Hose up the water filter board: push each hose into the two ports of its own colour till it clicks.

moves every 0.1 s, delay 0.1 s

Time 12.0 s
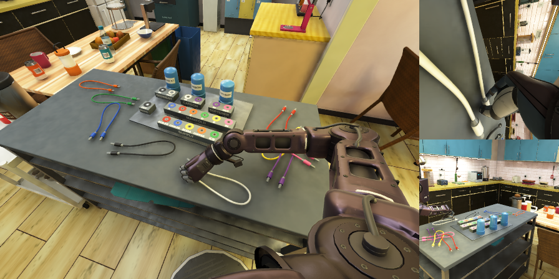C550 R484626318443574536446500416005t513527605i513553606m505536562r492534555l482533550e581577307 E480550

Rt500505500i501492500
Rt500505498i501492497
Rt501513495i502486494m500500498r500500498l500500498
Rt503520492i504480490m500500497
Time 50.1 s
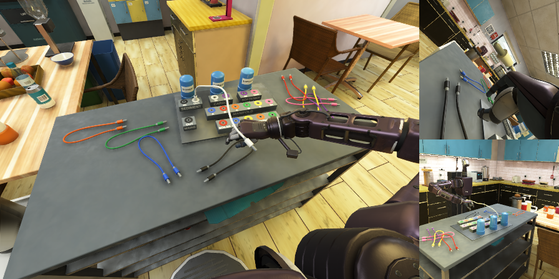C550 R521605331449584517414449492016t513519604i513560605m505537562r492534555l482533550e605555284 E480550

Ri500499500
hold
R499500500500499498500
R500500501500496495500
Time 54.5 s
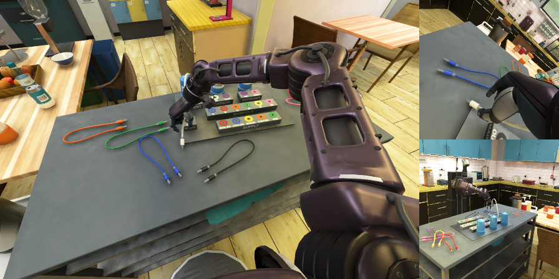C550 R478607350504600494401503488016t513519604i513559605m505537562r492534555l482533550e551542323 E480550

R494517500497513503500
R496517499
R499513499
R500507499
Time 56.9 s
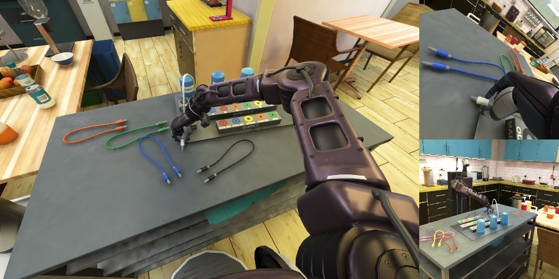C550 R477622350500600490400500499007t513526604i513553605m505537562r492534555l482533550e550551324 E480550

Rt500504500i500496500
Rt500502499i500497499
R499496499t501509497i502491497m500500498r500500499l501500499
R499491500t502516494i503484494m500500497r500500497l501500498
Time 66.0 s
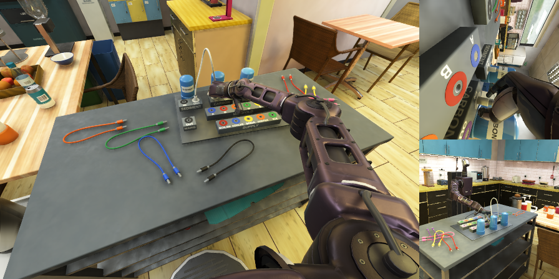C550 R509613410498563578401490505014t513521604i513558605m505537562r491534554l482533551e562569319 E480550

R499492492r500500501
R499482486
R500468481
R500457480l500500499
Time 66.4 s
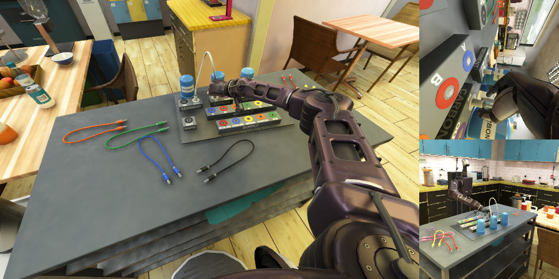C550 R509608406498563578401490505016t513520604i513559605m505537562r491534555l482533551e565564318 E480550

R500450482
R500451486
R500458490
R500471494
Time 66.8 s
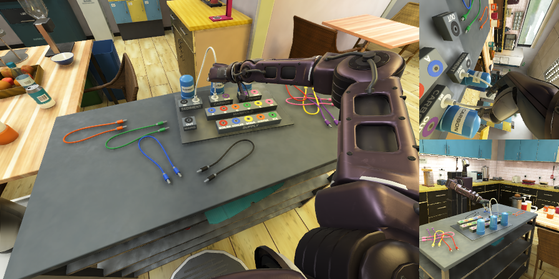C550 R510589401498563578401490505016t513520604i513559605m505537562r491534555l482533551e571543316 E480550

R499486497
hold
R499499499
hold
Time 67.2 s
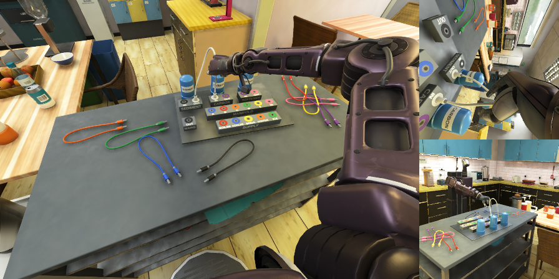C550 R510583400498563578401490505016t513520604i513559605m505537562r491534555l482533551e572537315 E480550

hold
R499498498
R499494499e501498500
R499489499e501493500
R500485498e501487500
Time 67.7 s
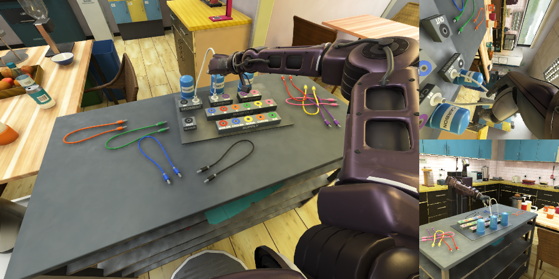C550 R510583400498563577401490505016t513520604i513559605m505537562r491534555l482533551e572538315 E480550

R499480498e501483500
R499476498e501480500
R499474498e501478499
R499478498e501481500
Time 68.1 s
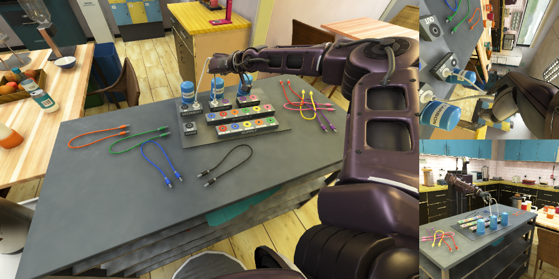C550 R510581400498563578401490505016t513520604i513559605m505537562r491534555l482533551e572537314 E480550

R499479499e501481500
R500477499e501479500
R499476498e501478500
R499476498e501478500
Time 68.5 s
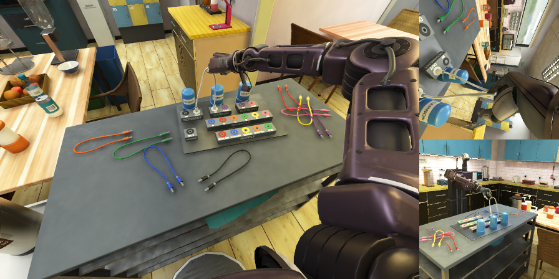C550 R510582400498563577401491505016t513520604i513559605m505537562r491534555l482533551e572537314 E480550

R499474498e501477500
R498469496e501476499
R498465494i497498499e502477498
R499468492e503480499
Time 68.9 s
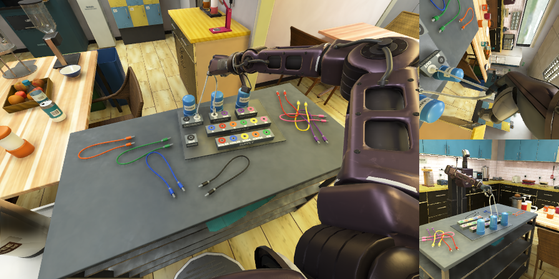C550 R510584399499564577400492505017t513520604i516563606m505537562r491534555l482533551e572538313 E480550

R500468494i496494498e503481499
R500463495e504480499
R501460494i494491498e504480498
R501470491i496495499e503483499
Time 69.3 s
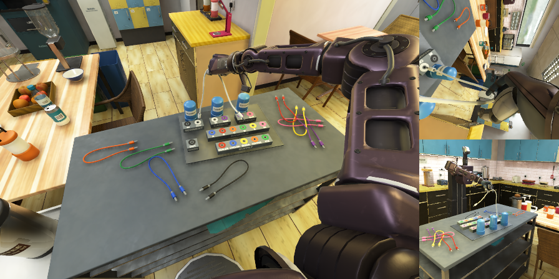C550 R510581399499563578401491505015t513520604i513558605m505537562r491534555l482533551e572536314 E480550

R498483497i499500500e501488501
R496486503i500502501e500487501
R498484502e501484500
R499480498e501482500
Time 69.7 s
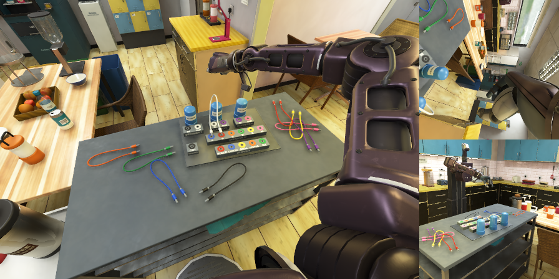C550 R510581400498563577401490505015t513520604i512558605m505537562r491534555l482533551e572538314 E480550

R500479496e502482500
R500478497e501481500
R499479498e500481500
R498482499e500483500
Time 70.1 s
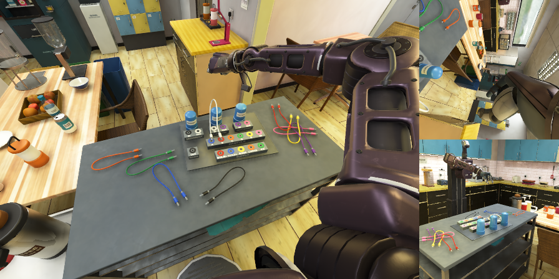C550 R510581400498563578401490505016t513520604i512559606m505537562r491534555l482533551e572537315 E480550

R498483499e501484500
R499483498e501483501
R500486498e501485501
R499491498e501491500
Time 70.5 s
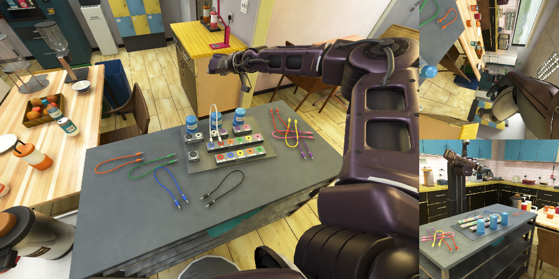C550 R510583400498563577401490505016t513520604i512559606m505537562r491534555l482533551e572538315 E480550

R499496498e500496500
hold
hold
hold
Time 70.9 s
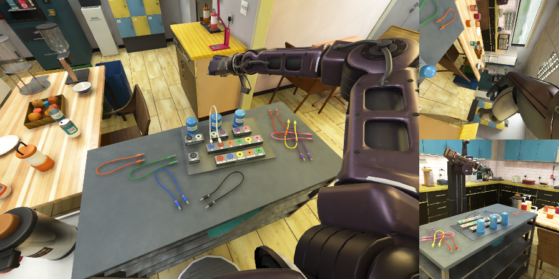C550 R510583400498563578401490505016t513520604i512559606m505537562r491534555l482533551e572538315 E480550

B500500501
B499498506
B497494515
B495489525
B493485535
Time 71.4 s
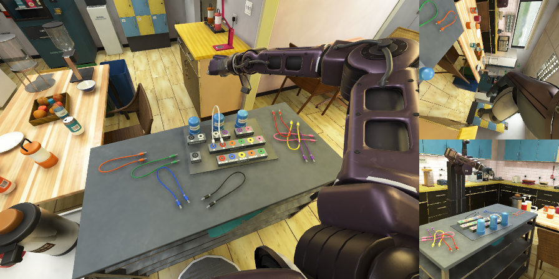C550 R510583400498563578401490505016t513520604i512559606m505537562r491534555l482533551e573538314 E480550

B491481544
B490478552
B489475559
B488472566
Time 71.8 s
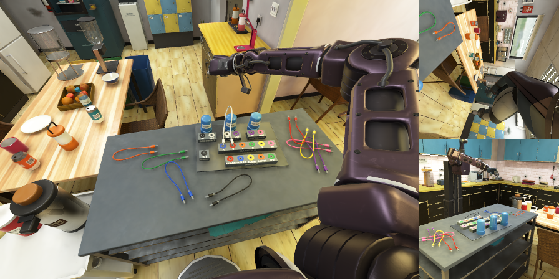C550 R510583400498563578401490505016t513520604i512559606m505537562r491534555l482533551e572538314 E480550

B486469572
B486468575
B486467577
B486466580
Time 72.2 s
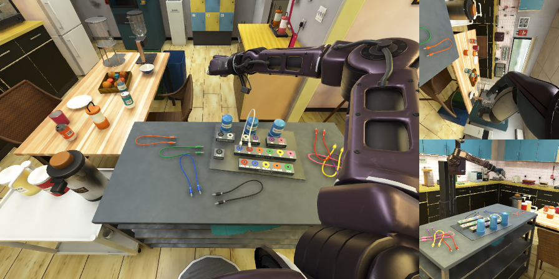C550 R510583400498563578401490505016t513520604i512559606m505537562r491534555l482533551e572538313 E480550

B486466581
B486467579
B486467576
B487469572
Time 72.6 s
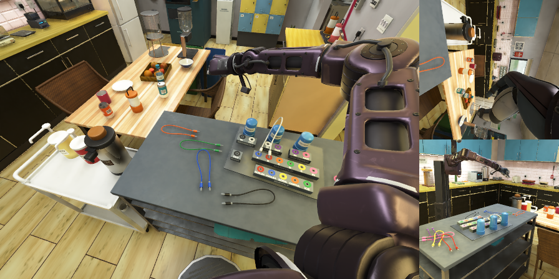C550 R510583400498563577401490505016t513520604i512559606m505537562r491534555l482533551e572537313 E480550

B487471568
B488474562
B490477553
B492481546
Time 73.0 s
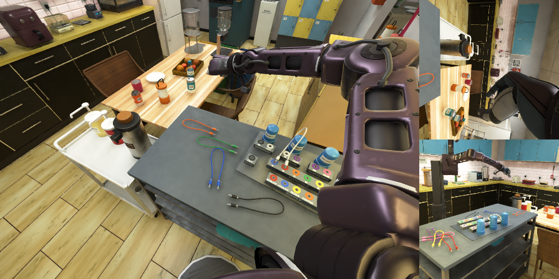C550 R509583400498563578401490505016t513520604i512559606m505537562r491534555l482533551e571537315 E480550

B493485537
B494488529
B496492518
B498497508
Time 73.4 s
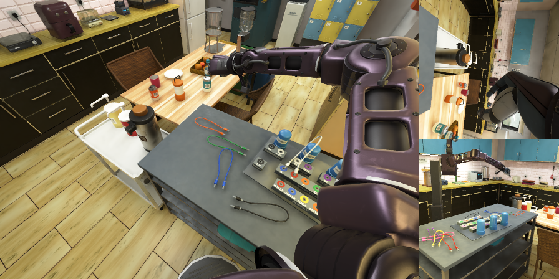C550 R509583400498563578401490505016t513520604i512559606m505537562r491534555l482533551e571537314 E480550

hold
hold
hold
hold
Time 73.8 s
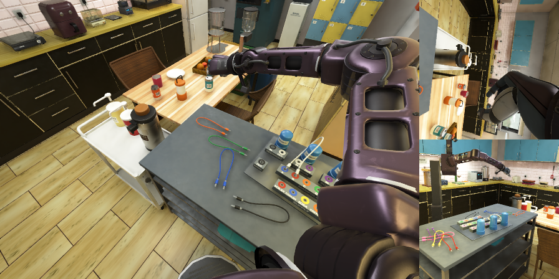C550 R509583400498563578401490505016t513520604i512559606m505537562r491534555l482533551e572537315 E480550

hold
R503509489499496500500
R506520479498491499500
R510530471498488499500
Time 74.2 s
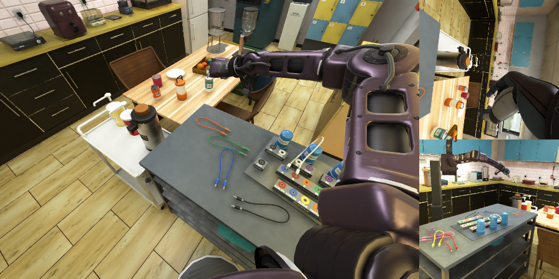C550 R510586397495564577400491501016t513520604i512559606m505537562r491534555l482533551e573539314 E480550

R512535465499486499500
R513539462499486499500
R512539462498488499500
R511539462498489499500
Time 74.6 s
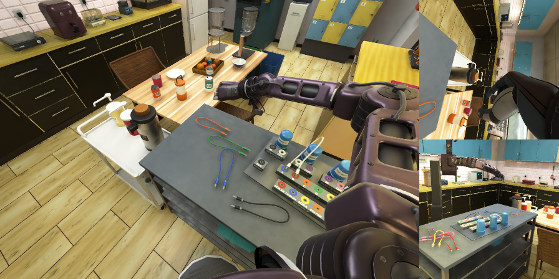C550 R515602383482566573402492483016t513520604i512559606m505537562r491534555l482533551e584554308 E480550

R511539463498489498500
R512540463499490498500
R512540463499490499500
R512540463499491499500
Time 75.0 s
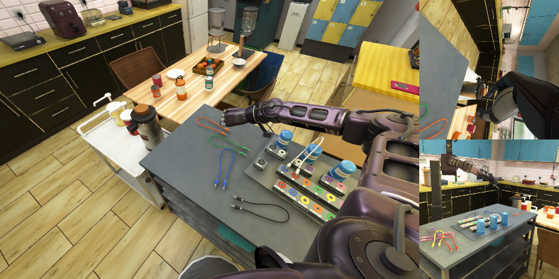C550 R520619367473568568405494468016t513520604i512559606m505537562r491534555l482533551e592564301 E480550

R512540463499491499500
R512541463499491498500
R512541464498491498500
R512541464498490498500
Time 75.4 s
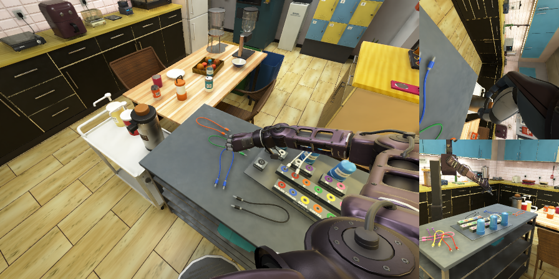C550 R525636352465570563410494456016t513520604i512559606m505537562r491534555l482533551e596571294 E480550

R512540464499489498500
R512540464499488498500
R512540464499488498500
R511539465499485497500
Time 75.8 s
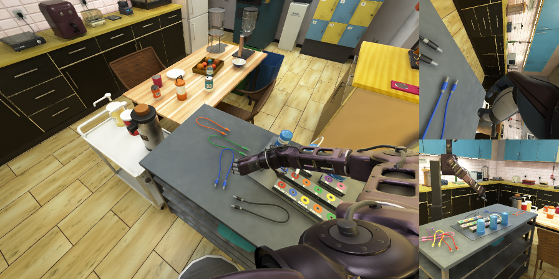C550 R531656335456572554420496441016t513520604i512559606m505537562r491534555l482533551e597579288 E480550

R511536468499483496500
R509529475498482496500
R507523481498481496500
R504519487499480496500
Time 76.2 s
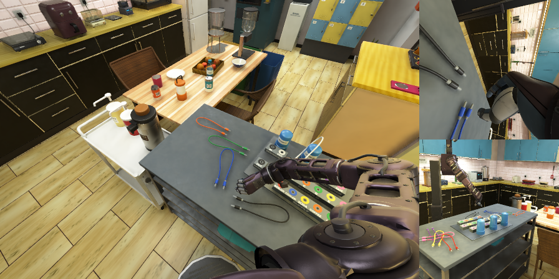C550 R534668324449575542435498424016t513520604i512559606m505537562r491534555l482533551e595584289 E480550

R503517491500481496500
R503519493500484496500
R502520494499488497500
R501518495500493498500
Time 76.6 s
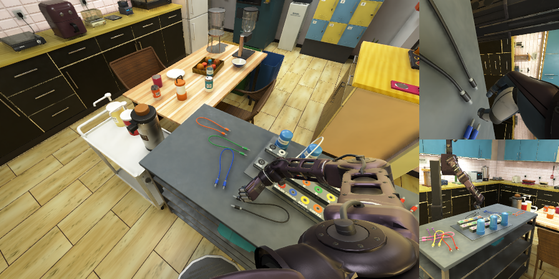C550 R536677319443578526458500409016t513520604i512559606m505537562r491534555l482533551e588591293 E480550

R500513497
R500507499
hold
hold
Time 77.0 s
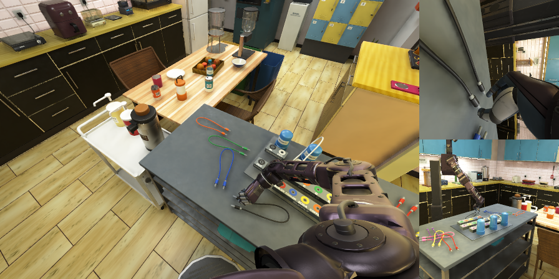C550 R536681319443578525460500408016t513520604i512559606m505537562r491534555l482533551e585593293 E480550

hold
hold
hold
R499500500
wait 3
R500503500500499501500t500503500i501496499
R500508500501499502500t500509498i501489497m500500499r500500499l500500498
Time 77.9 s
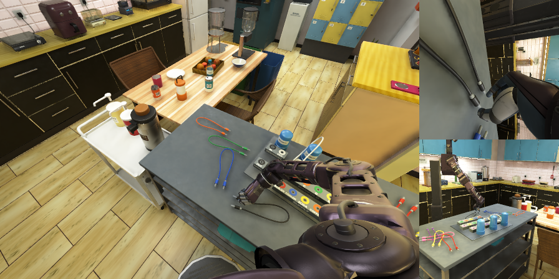C550 R536682319443578525460500408015t513520604i513558605m505537562r491534555l482533551e585594293 E480550

R499512499501499502500t500504499i501495499m499500500r500499500l500500499
R499514499501499502500t500510498i501490498m500500498r500500498l500500498
R500513499t499496502i499506502m500500501r500500501l500500501
R500510499t500495501
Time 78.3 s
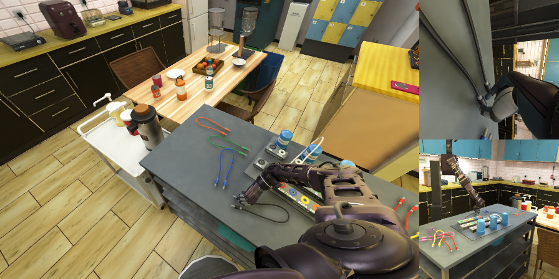C550 R536686319440576525462500408003t513528603i514550604m505537561r491534554l482533549e581598293 E480550

R499505499i499508502
R499501500500500500500t500497500
Ri500502500
hold
